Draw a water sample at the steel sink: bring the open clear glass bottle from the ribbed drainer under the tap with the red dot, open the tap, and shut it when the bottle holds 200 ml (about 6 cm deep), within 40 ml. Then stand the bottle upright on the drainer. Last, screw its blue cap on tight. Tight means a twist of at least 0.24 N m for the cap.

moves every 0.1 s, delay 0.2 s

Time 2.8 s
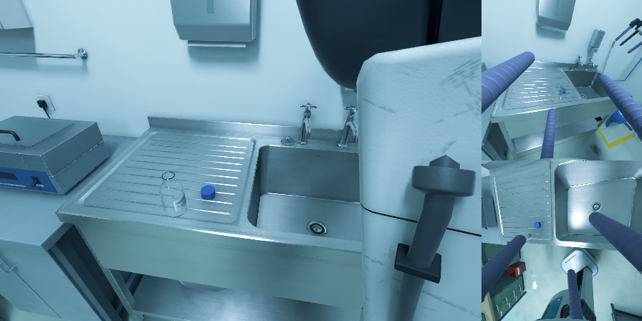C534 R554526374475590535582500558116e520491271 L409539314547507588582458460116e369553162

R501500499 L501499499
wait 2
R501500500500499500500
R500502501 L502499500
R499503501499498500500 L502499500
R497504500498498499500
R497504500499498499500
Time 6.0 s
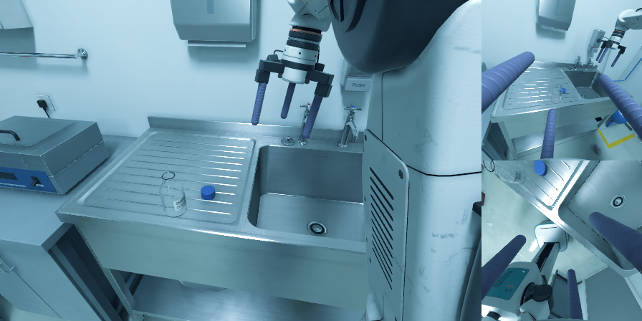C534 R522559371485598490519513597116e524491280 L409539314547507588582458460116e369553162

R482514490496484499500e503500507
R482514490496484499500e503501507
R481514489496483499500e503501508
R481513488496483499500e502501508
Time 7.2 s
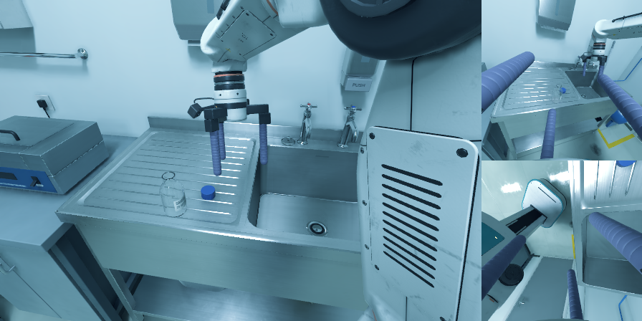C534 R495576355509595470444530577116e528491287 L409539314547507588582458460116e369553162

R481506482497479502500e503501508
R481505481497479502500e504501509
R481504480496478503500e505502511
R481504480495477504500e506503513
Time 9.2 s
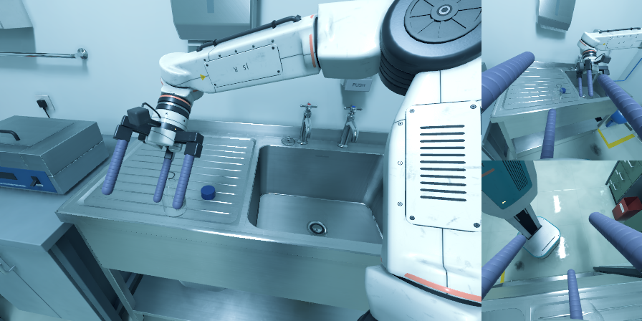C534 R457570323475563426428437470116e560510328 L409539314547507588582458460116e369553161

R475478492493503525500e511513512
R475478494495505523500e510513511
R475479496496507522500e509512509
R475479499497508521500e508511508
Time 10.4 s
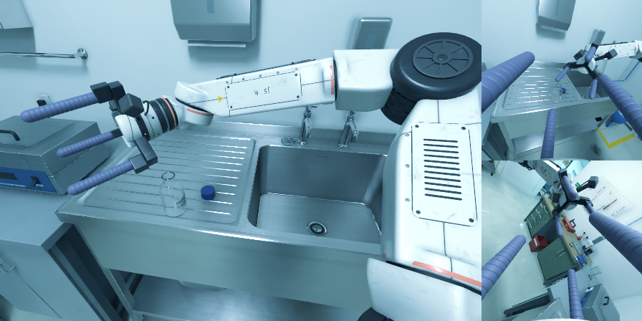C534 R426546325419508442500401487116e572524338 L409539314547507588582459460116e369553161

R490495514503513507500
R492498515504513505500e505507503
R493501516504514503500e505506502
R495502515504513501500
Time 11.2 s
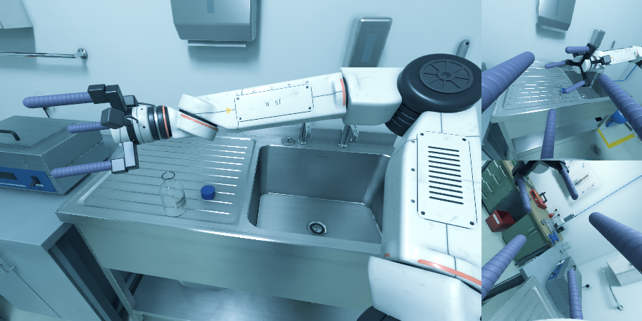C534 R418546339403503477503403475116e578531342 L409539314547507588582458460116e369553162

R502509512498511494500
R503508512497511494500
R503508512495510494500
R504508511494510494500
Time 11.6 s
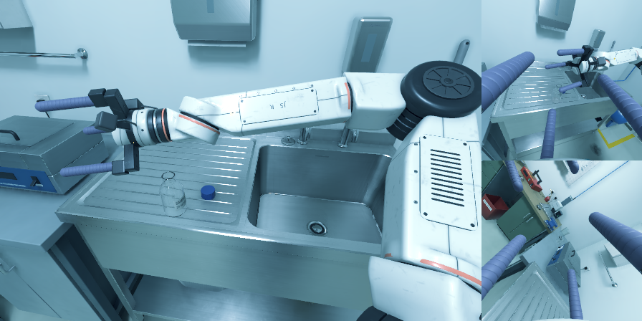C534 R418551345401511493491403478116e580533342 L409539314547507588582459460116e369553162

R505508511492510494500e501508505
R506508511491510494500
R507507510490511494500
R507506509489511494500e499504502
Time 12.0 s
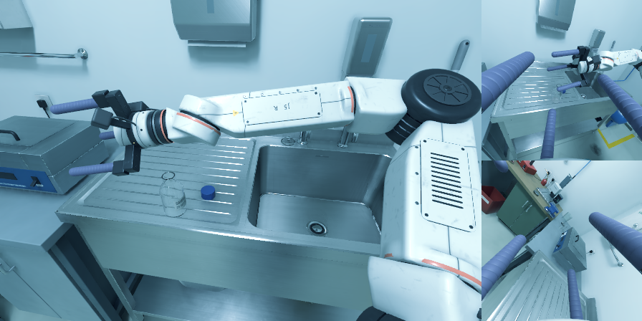C534 R420555350402520506480402491116e581536343 L409540314547507588582459460116e369553161

R507505509489511495500e499506503
R508505510489511496500e499504503
R510504509488512496500e500503502
R511504508488512497500e499503502
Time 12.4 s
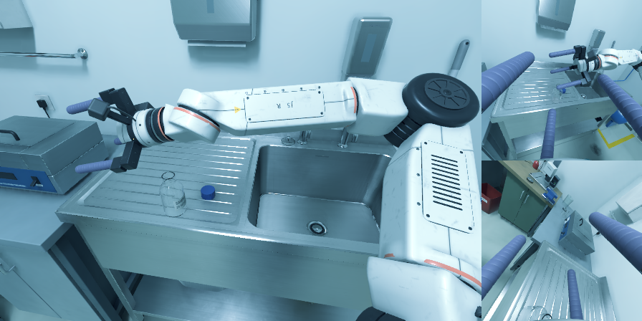C534 R423558354406530518472405512116e581538344 L409539314547507588582458460116e369553162

R511504507488511497500e499503502
R511503507488511497500e499502502
R512504507488512498500e498503502
R512504506489512498500e499503502
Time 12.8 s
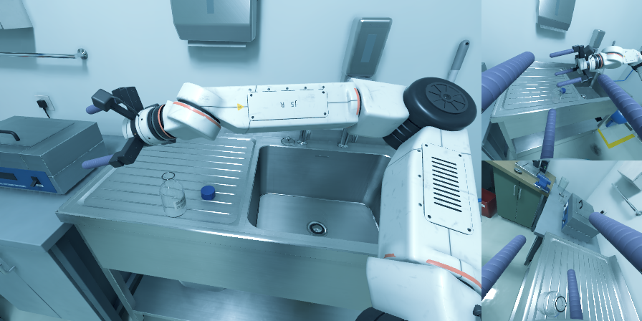C534 R427560358412538528472410534116e582540345 L409540314547507588582459460116e369553162

R513503505489512498500e499502501
R513502504490511498500e499502501
R514503504490511498500e499503502
R514503504490511499500e499503502
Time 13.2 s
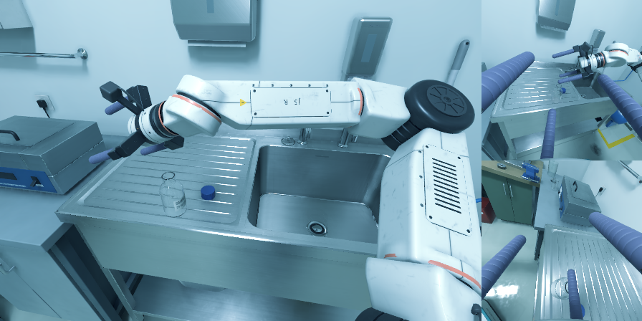C534 R432561361419546536477419553116e582541345 L409539314547507588582458460116e369553162

R514503503490511499500e499503502
R514503502491511499500e498501501
R514502502491511499500e498501501
R514502501492511499500e498502502
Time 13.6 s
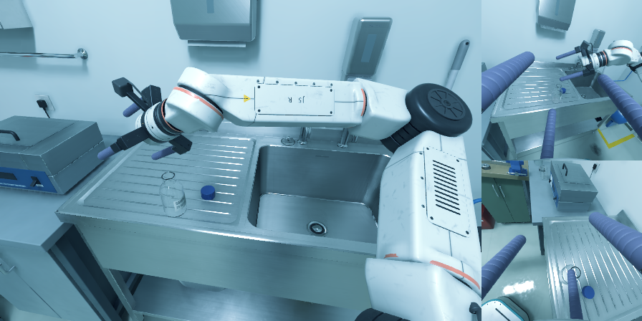C534 R438563362426553541486428568116e582542346 L409539314547507588582459460116e369553162

R514502501492510499500e498502502
R514503501492510499500e499501501
R514502500492510500500e498502501
R513502499493509500500e499502501
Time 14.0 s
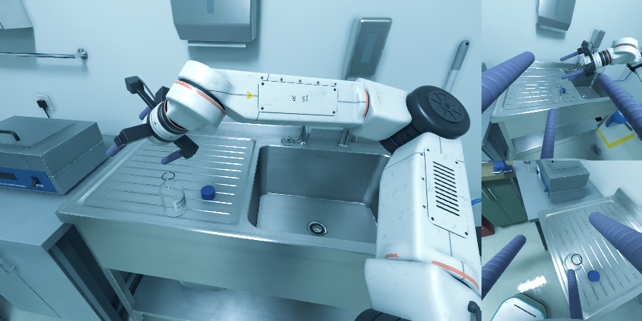C534 R444565363433560545497438578116e583543346 L409540314547507588582459460116e369553162

R513501499493509499500e499501501
R513502499493509499500e498501501
R512502499494508500500e499502501
R512501499494508500500e499501501
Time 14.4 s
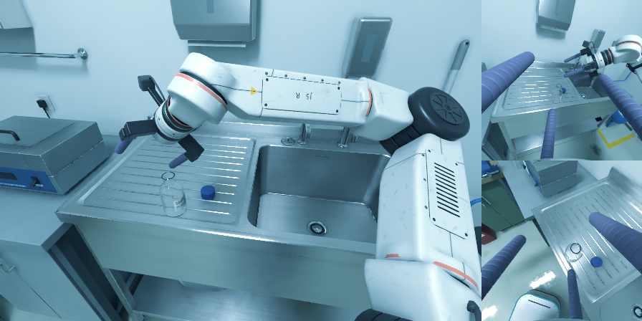C534 R450566363440565547508447584116e583544346 L409539314547507588582458460116e369553162

R512501498494508500500e499501501
R511501498495507500500e498501501
R510501498495507500500e498501501
R510501497496507499500e499500501
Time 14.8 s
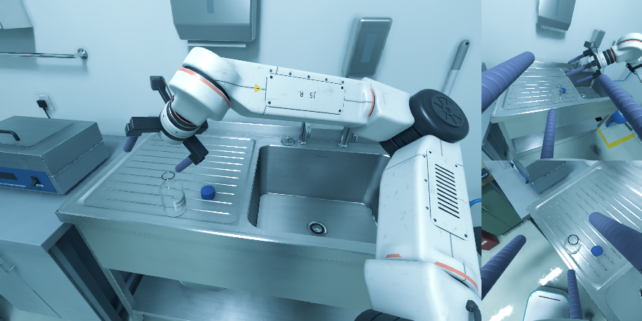C534 R454567363446569548519455587116e584545347 L409539314547507588582459460116e369553162

R510501497496506499500e498501501
R509500497496506500500e499501501
R508501498496506500500e499501501
R508501498497505500500e499501501
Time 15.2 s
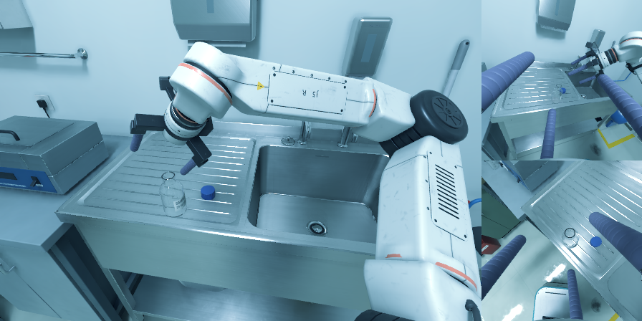C534 R458567362450572548527460588116e584546347 L409539314547507588582458460116e369553162

R507500498497504500500e499501501
R507499498497504500500e499501501
R506500498498504500500
R505500498498503500500
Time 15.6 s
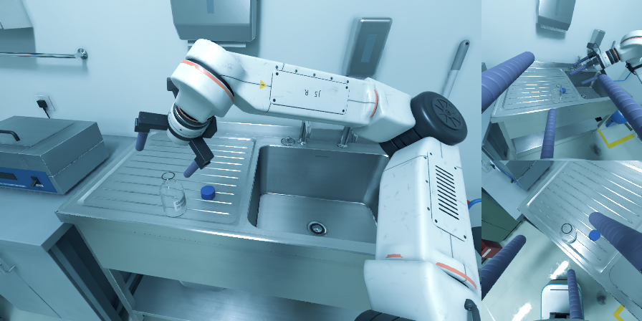C534 R461568361454575548533465587116e584546347 L409539314547507588582459460116e369553162

R505500498498503500500
R505499498
R504499498499502500500
hold
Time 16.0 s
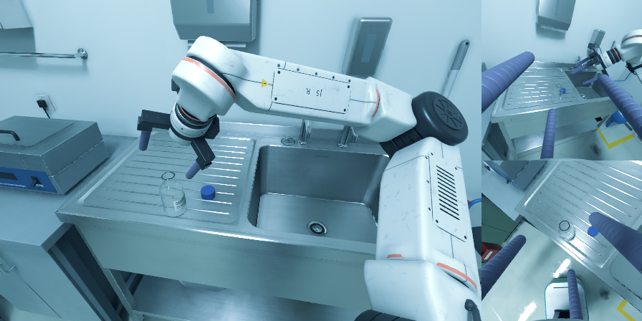C534 R463568361456576548537467587116e584546347 L409539314547507588582458460116e369553162

R502500499499501500500
hold
hold
hold
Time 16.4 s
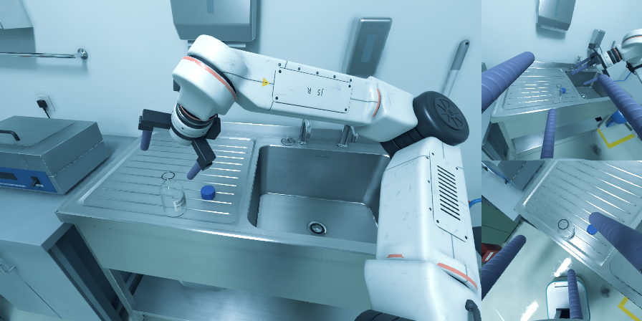C534 R463568361457577547538468587116e584546347 L409539314547507588582459460116e369553162

hold
hold
R501498499
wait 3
R498519503500500500496
R494539508500500500491e497517508
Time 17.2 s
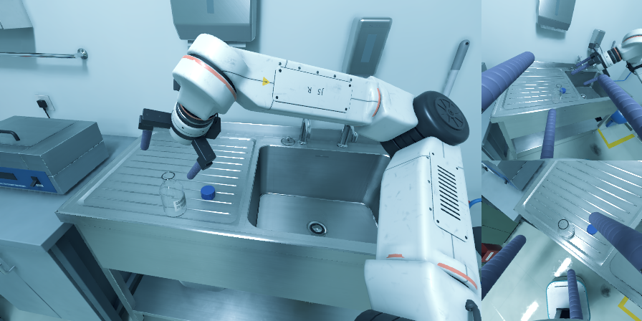C534 R463568361457577547538468587116e584546347 L409539314547507588582459460116e369553162

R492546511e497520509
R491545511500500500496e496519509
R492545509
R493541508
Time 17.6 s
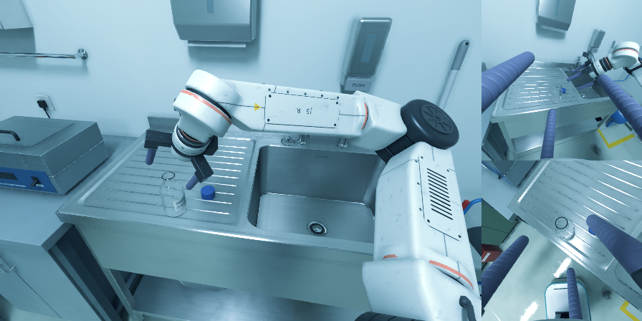C534 R460584364457577547538468587104e583553350 L409540314547507588582458460116e369553162

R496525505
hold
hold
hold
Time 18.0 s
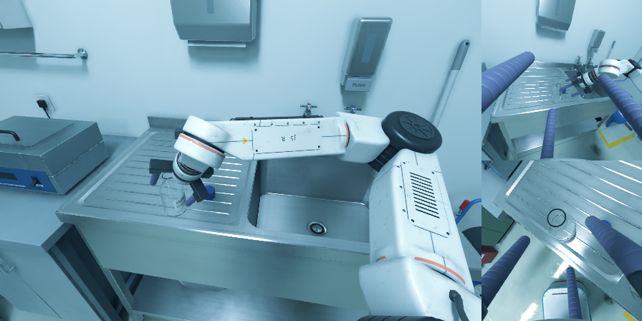C534 R458599368457577547538468587103e582557351 L409540314547507588582458460116e369553161

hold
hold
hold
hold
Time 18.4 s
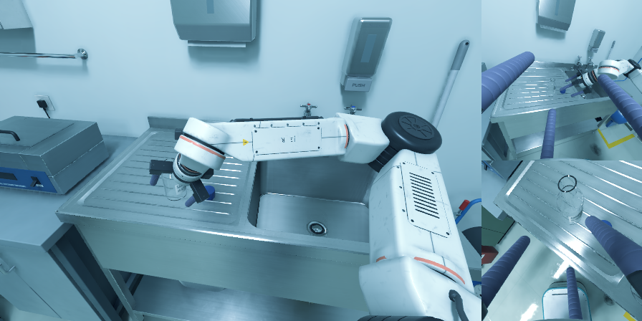C534 R458598368457577547538468587103e582557352 L409540314547507588582459460116e369553162

R496499521501502501500
R491499543501504501500
R489499552501505501500
R489499548501504501500
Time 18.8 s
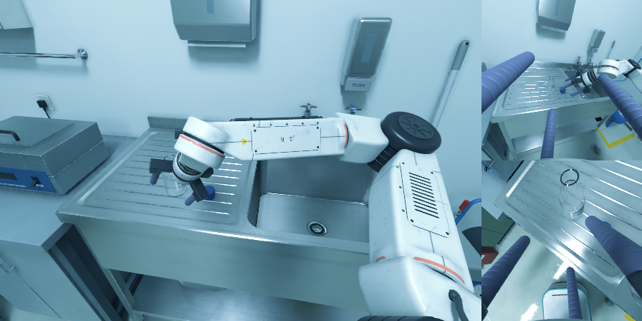C534 R456598374457576549540468586103e580558353 L409539314547507588582459460116e369553162

R494499528501503501500
R499498508
hold
hold
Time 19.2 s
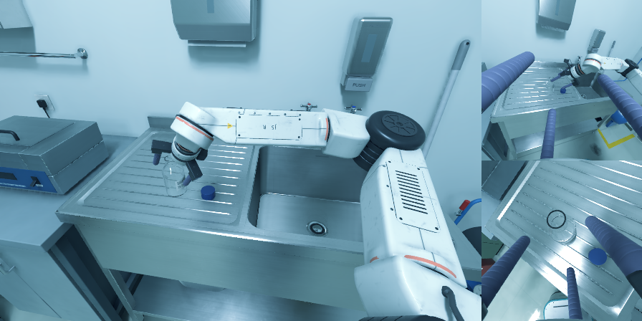C534 R452598390460576551545468583103e576558353 L409540314547507588582458460116e369553161

R500512502
R497526504
R494531508
R492528510e491515506
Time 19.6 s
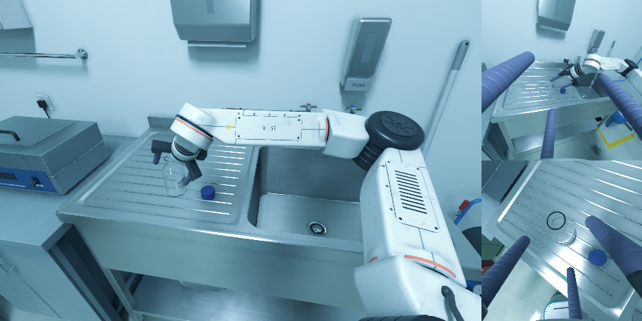C534 R452602391459575552545467583103e575559355 L409540314547507588582459460116e369553162

R492525511
R492522511
R492517511
R494513508
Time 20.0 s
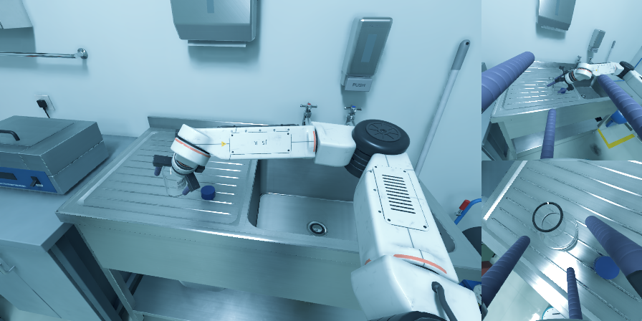C534 R448614395460576552545467583103e571564356 L409539314547507588582458460116e369553161

R497506504
hold
R501499499
R501499499500500500466
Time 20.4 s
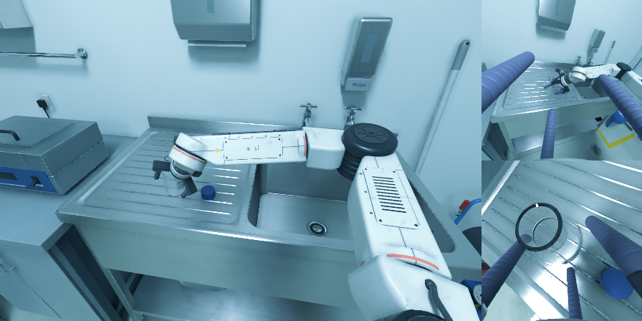C534 R445619398459575552545467583103e569566357 L409539314547507588582458460116e369553161

hold
hold
hold
hold
hold
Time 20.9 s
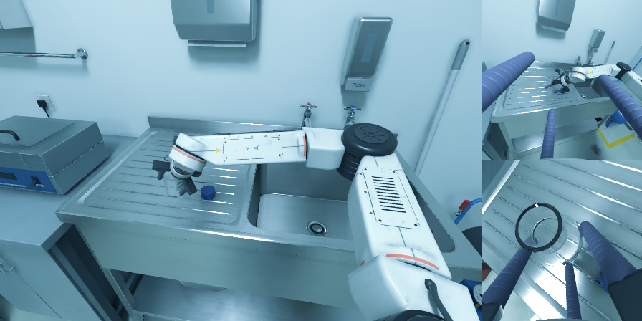C534 R445619398459575552545467583082e569566357 L409539314547507588582458460116e369553161

R501482500
R502465500
R506459502501501500500
R513466505501503500500
R524475513500505500500
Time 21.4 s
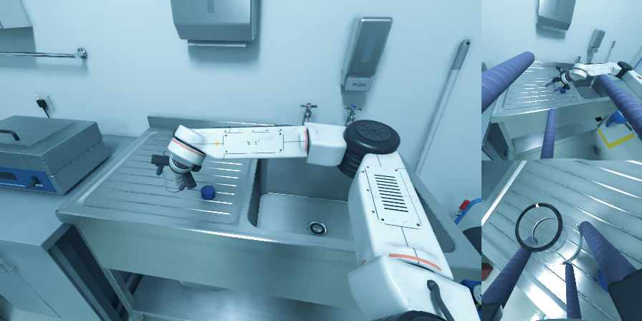C534 R446610398460576552545467583082e570561356 L409539314547507588582458460116e369553161

R535484520500508500500
R544490525500510501500
R548494526500511501500
R549495527501511500500e524508492
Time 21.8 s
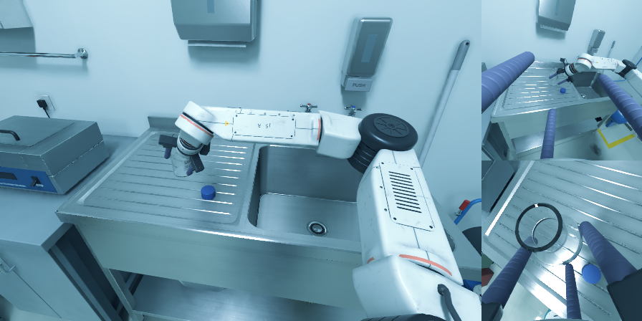C534 R458601405465575555553467578082e579560353 L409539314547507588582458460116e369553161

R549496527501511499500
R549496527500511499500
R549496526500512500500
R550495526500512500500
